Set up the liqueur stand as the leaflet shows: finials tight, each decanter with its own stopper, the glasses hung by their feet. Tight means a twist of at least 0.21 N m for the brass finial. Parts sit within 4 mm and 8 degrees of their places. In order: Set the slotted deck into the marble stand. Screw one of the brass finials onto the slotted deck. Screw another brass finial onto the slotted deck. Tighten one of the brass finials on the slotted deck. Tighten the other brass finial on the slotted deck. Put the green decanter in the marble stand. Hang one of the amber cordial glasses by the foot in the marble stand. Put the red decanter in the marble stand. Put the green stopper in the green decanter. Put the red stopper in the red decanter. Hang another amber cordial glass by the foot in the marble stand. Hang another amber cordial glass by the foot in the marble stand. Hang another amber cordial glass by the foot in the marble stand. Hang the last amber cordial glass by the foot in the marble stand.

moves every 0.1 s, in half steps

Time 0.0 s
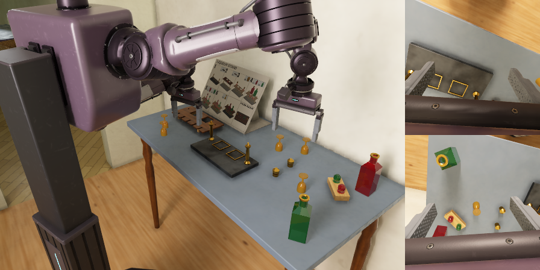C529 R562612455500600500421500561110e531521392 L480638534500600500421500561110e401615504

R497500499 L497502499
L498500501502502499500
L506496508506504498500
L517488519514510492500
L528478532523520488500
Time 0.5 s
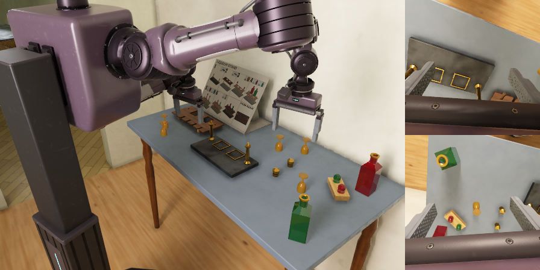C529 R562612455500600500421500561110e531521392 L483636537503600508424497565110e401615506

L540468540531528485500
L553458545540534481500
L564448545546542481500
L571438542551550481500
L575432534555558482500
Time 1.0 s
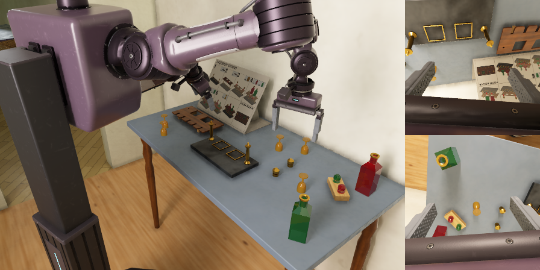C529 R562612455500600500421500561110e531521392 L500622549529586542453475585110e401610522

L574432522559566485500
R496500500 L567440509559572491500
L556456499558576498500e484440589
L539476490554578506500e481428590
L515500489550578516500e475420586
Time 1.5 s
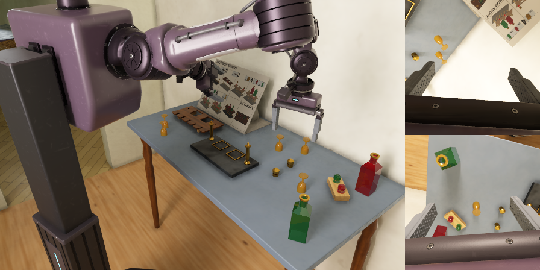C529 R562612455500600500421500561110e531521392 L516610551562561549506434575110e398595546

L490524496546576527500e467416578
L461544510538570534500e461412568
L431560526530562542500e455408559
L401568543522554549500e451408548
L376566555516544554500e447410539
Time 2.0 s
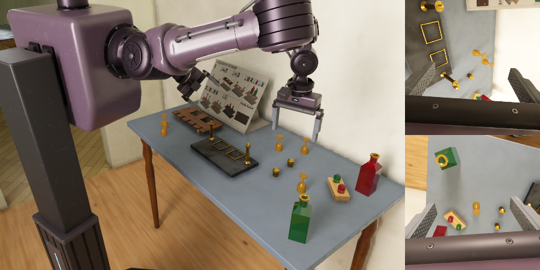C529 R562612455500600500421500561110e531521392 L503622556564571529566430527110e386570564

L357558563508534555500e445416529
L343546565499526555500e443420519
L338532558493516551500e444428510
L340520548489508548500e448434506
L348510536485504543500e452446500
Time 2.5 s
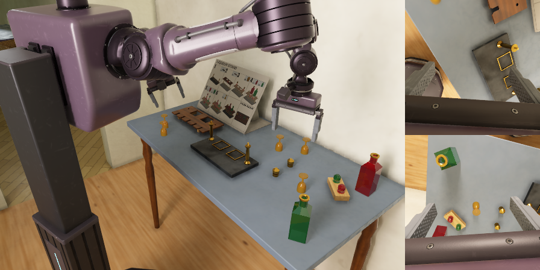C529 R562612455500600500421500561110e531522392 L461633571529594517595469510110e370550569

Re500498500 L362500527485500537500e455458495
Re502496504 L381496515484496530500e460464493
L400494504484494524500e471474492
L422492500486496519500e478480494
L445494499490496513500e485488495
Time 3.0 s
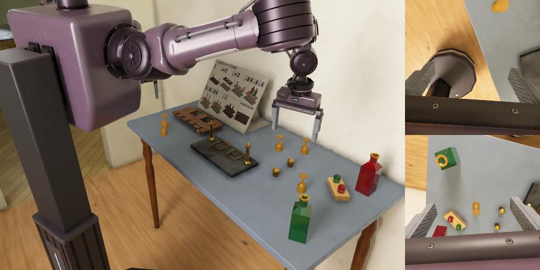C529 R562612455500600500421500561110e531521392 L431631575503600503599496515110e359541567

L467498498494498507500e492494497
L484500498497498503500e497496499
hold
hold
hold
L497502499
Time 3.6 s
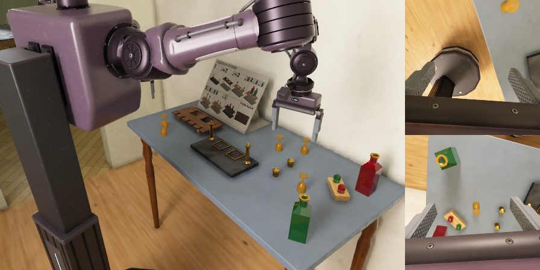C529 R562612455500600500421500561110e531521392 L427631575500600500599500516110e358540566

hold
hold
L497502497
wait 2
L497502499
hold
R498502496
R500506494503498501500
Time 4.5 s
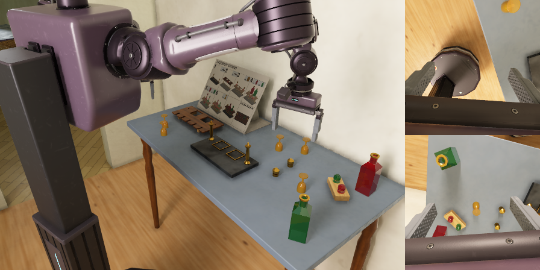C529 R562612455500600500421500561110e531521392 L426631575500600500599500516110e357540566

R499508492503496503500
R497512488503496503500
R497516488505494502500
R495520489506492504500
R492522490507490506500
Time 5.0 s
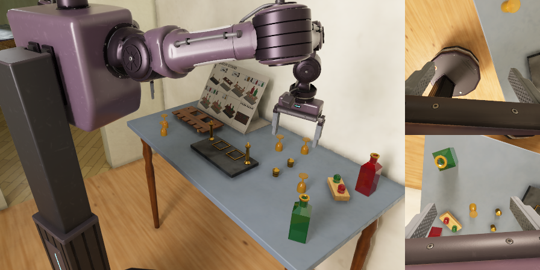C529 R562615452496600504418495557110e530527387 L426631575500600500599500516110e357540566

R489528494509486507500
R485532500511484506500e497540482
R481536506512482508500e499544487
R475538512512478508500e501550493
R470542521514474507500e503558497
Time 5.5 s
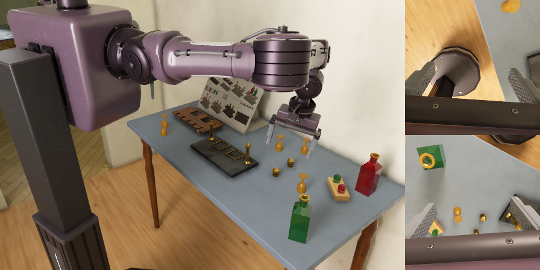C529 R558624453487598513410483541110e530538384 L426631575500600500599500516110e357540566

R464542534516470508500
R460542545516466508500
R454540551518462506500e510560520
R450536562519458503500e515548531
R447530571519454503500e517546541
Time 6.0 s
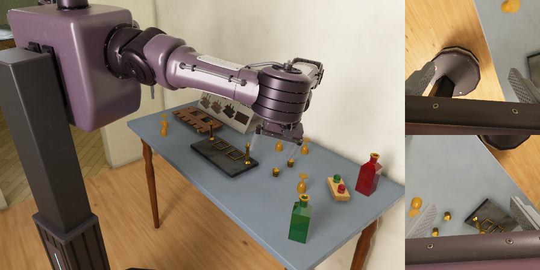C529 R548634465476595521404473509110e532553388 L426631575500600500599500516110e357540566

R446526574518452501500e518546549
R445522577517448499500e519540557
R445514577517444495500e521526563
R447508576518444492500e520516565
R449504571515444489500e520508570
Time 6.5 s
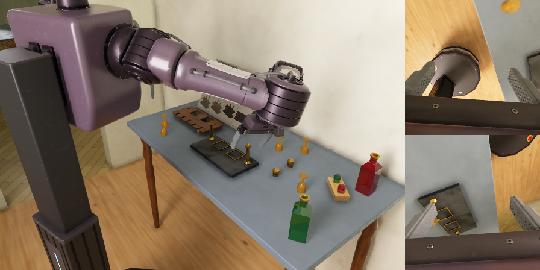C529 R532640488465591522415478452110e537562404 L426631575500600500599500516110e357540566

R456500566514442488500e519504577
R462496561511442485500e516492576
R469494552510444483500e515480574
R478492546509446481500e512474571
R486490538507448480500e508470568
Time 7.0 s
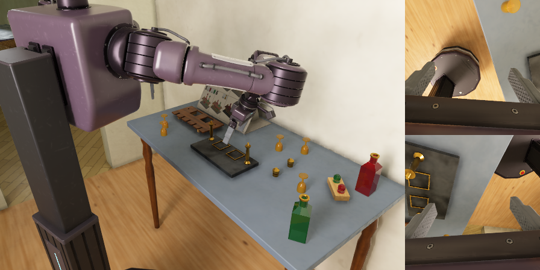C529 R522639504469594512451495413110e541559424 L426631575500600500599500516110e357540566

R494488533504450479500e505466565
R502486527502454480500e501466556
R508486525502458478500e499460550
R512486519500462478500e497460545
R515484515499468481500e496462543
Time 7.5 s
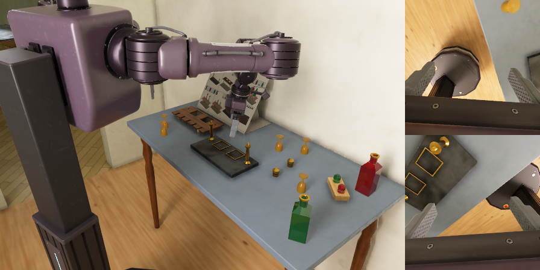C529 R523635512485599504493503400110e542549439 L426631575500600500599500516110e357540566

R516486513498472484500e493464535
R517486510498476484500e495468530
R516488507498482486500e494474522
R512490504500486489500e495478515
R509494501500490494500
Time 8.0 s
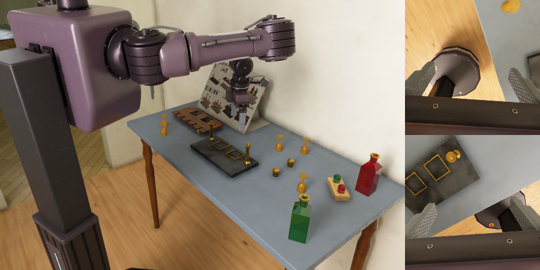C529 R528631515498600500515501401110e540541446 L426631575500600500599500516110e357540566

R507496501498494496500
R502500499
hold
hold
hold
hold
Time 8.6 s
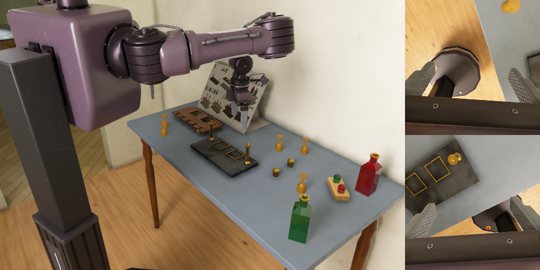C529 R529631516500600500517500401110e540540447 L426631575500600500599500516110e357540566

hold
R498502496
R498502494
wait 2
R499502498
hold
B503500496
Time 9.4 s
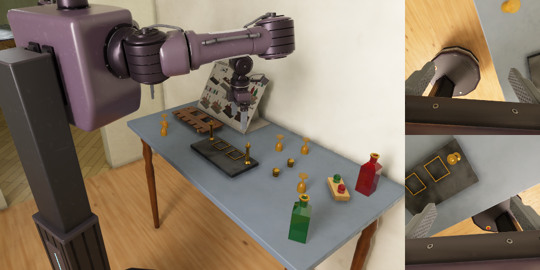C529 R529631515500600500517500401110e540540446 L426631575500600500599500516110e357540566

B510499490
B518498482
B525497475
B531496468
B536496463
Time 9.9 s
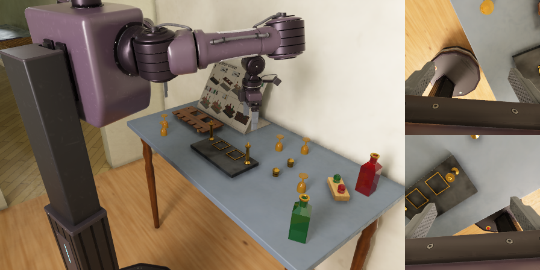C529 R539631514500600500511500401110e547540444 L441631580500600500599500510110e374540578

B540495458
B543494456
B544494455
B544495455
B543495455
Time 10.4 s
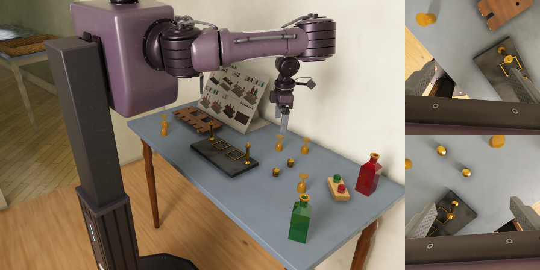C529 R569631507500600500492500400110e562540438 L484631590500600500600500492110e415540599

B540495458
B536495462
B532496467
B526497474
B519498481
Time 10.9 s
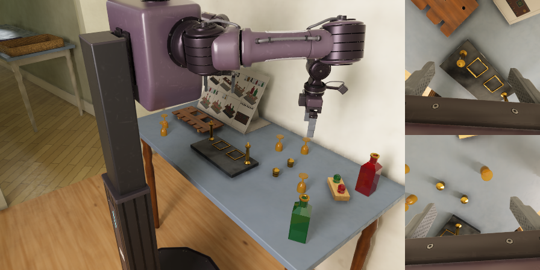C529 R588631499499600500480500402110e574540430 L515631592500600500598500479110e449540610

B511499488
hold
hold
hold
hold
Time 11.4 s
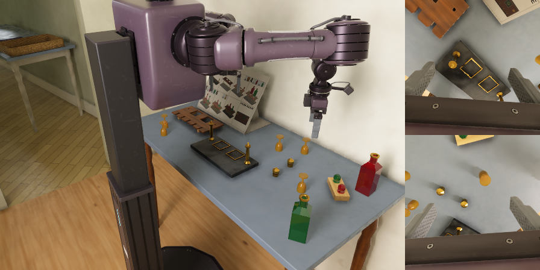C529 R592630497500600500477500403110e575540429 L521631592500600500597500476110e455540611

hold
hold
hold
hold
hold
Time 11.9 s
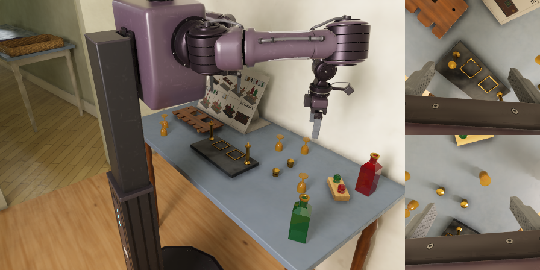C529 R592631497500600500477500403110e575540429 L522631592500600500597500476110e455540611

hold
R499504498 L499502498
R497512499e501512502 L499512498e502512499
R497528499e501528502 L497530499e502528499
R497542499e501540502 L497542499e502540499
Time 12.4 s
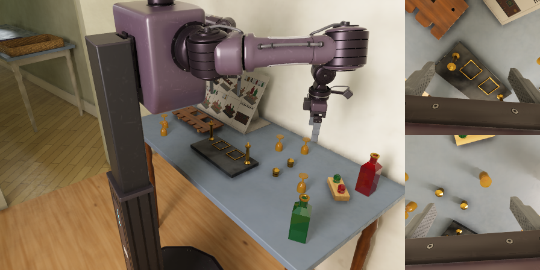C529 R592635497500600500477500403110e575543429 L522635592500600500597500476110e455543611

R500546500e501544502 L500546500e502544499
R499542498e501544502 L499544498e502544499
R497532499e500534500 L497532499e500534500
R497516499 L497514499e500516500
hold
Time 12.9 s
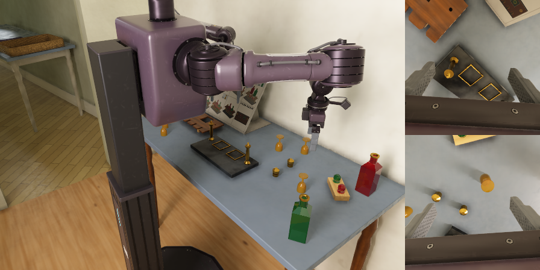C529 R592643497500600500477500403110e575553429 L522643592500600500597500476110e455553611

hold
hold
hold
R512502478e499484492 L489512515500506500496e491496499
R530502453e494472474 L477522533500514500489e481492501
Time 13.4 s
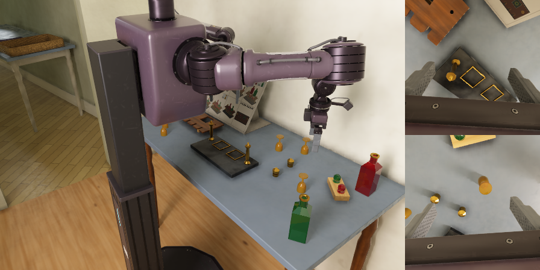C529 R594643494500600500477500403110e575551428 L520645595500600500596500473110e454552612

R548502428e490478454 L466530553500524500500e468498502
R559504411 L456540568500530500481e460508503
R567504399 L450546579499534498500
R571506393 L447550587501536497491
R567506399 L444552590502538499500
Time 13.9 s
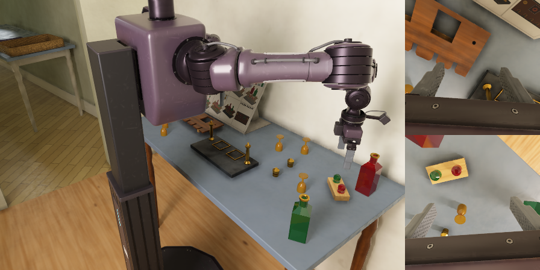C529 R612644468499600500477500403110e571549414 L507657615500600500583500445082e443554612

R557504414 L445552587500538500492
R541502438 L447554587500538500500
R525502460499500498500 L449554586502538499495
R511502480 L452552574502532499500
L463550556501524497500
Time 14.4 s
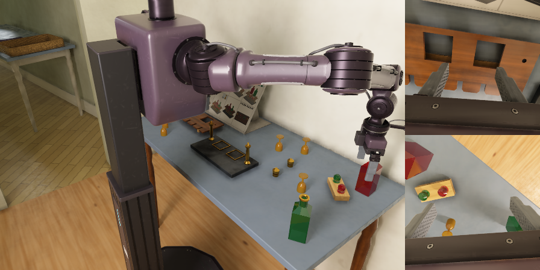C529 R621644456500600500477500403110e570550409 L494671638500600500561500421069e439558612

L479542533501514497500
L492534512502506499500
R499502498 L498518501
hold
L499500498500500500500
hold
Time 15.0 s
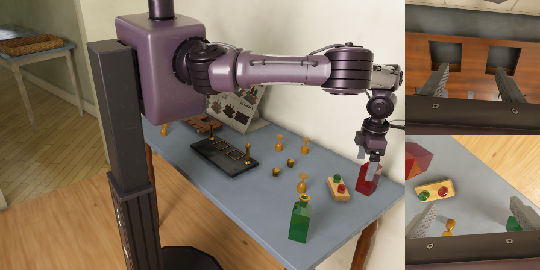C529 R621645456500600500477500403110e570550409 L492677641500600500557500418069e441561612

L499504498
L498516496e504514500
L500530494500498500500e508522499
L500540494e514524498
L501542497
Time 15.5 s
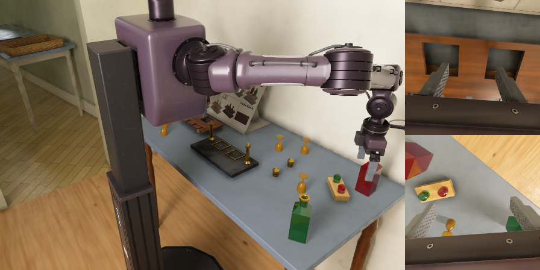C529 R621645456500600500477500403110e570550409 L492683640500600500557500418069e443565612

L497536499
L497524499
L497512499
hold
L499502498
L499502498500500500460
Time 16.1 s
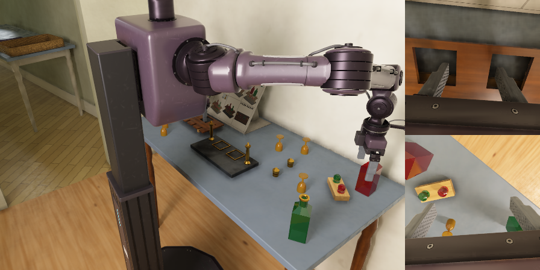C529 R621645456500600500477500403110e570550409 L492688640500600500558500418069e446567611

L499502498500500500460
L497502499500500500460
hold
L500500500500500500460
L500500500500500500490
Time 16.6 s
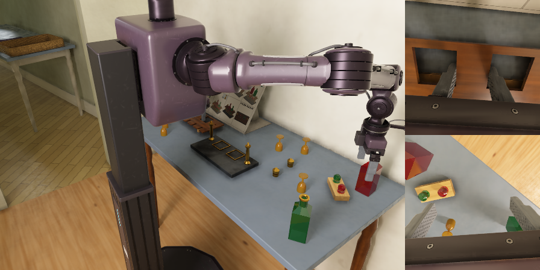C529 R621645456500600500477500403110e570550409 L492688640500600500558500418044e446568611

L499500498500500500490
L499500498500500500490
hold
hold
hold
L497500499
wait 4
L499500498
hold
L501498497
hold
L499500498
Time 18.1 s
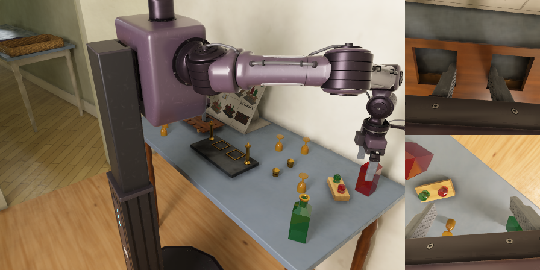C529 R621645456500600500477500403110e570550409 L492688640500600500558500418044e446567611

hold
L497498499
L498480494
L495458489
L493436473
L487422453
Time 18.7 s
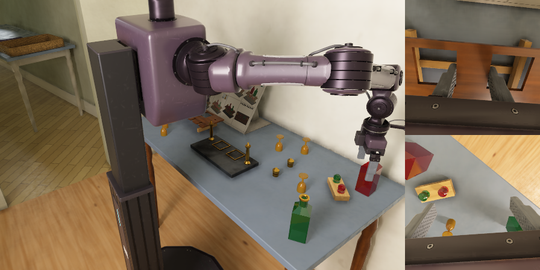C529 R621645456500600500477500403110e570550409 L491677635500600500558500418044e439563612

L486414439
L487414427
L497424415
L509440406
L525462397
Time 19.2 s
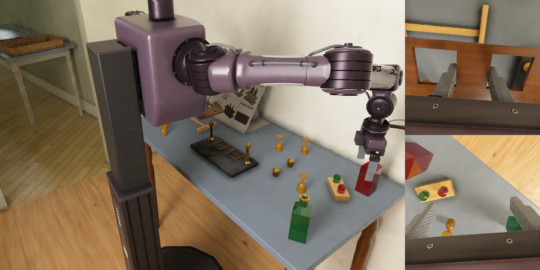C529 R621645456500600500477500403110e570550409 L491658616500600500558500418044e424558609

L538480392498502501500e539494512
L544492391e562492514
L547498392e577494514
L547502392
L546502397
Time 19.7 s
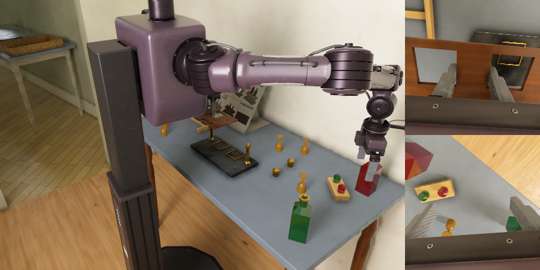C529 R621645456500600500477500403110e570550409 L505655584500600500557500418044e441557612

L541506405
L533512424
L520518449
L511520474
L504514490
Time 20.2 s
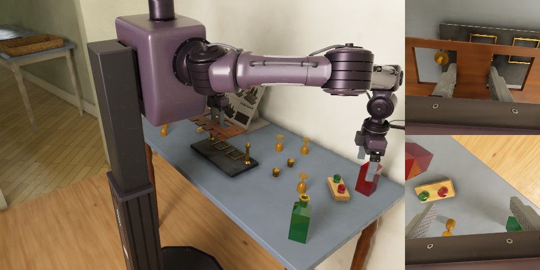C529 R621645456500600500477500403110e570550409 L512659569500600500557500418044e459560611

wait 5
L498502501
hold
hold
hold
L508500484
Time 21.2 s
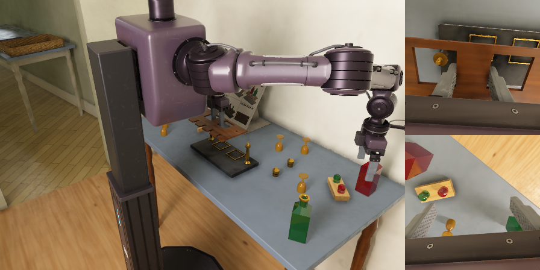C529 R621645456500600500477500403110e570550409 L512660569500600500557500418044e459561611

L520500466501500502500e546498492
L527502454e562500483
L530502451e558504483
L527502454e553506481
L523504460
